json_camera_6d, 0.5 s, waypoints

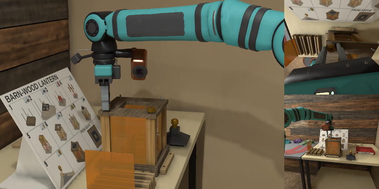R -105 28 1180, 2 97 24, -2 -24 97, 33. Camera 518, -2 -97 -24
{"arm": {"position": [-0.105, 0.028, 1.180], "rotation": [-1.000, 0.020, -0.012, -0.017, -0.242, 0.970], "gripper": 0.033}}

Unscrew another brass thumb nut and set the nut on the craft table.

{"arm": {"position": [-0.105, 0.029, 1.180], "rotation": [-0.978, 0.066, -0.197, -0.207, -0.236, 0.949], "gripper": 0.013}}
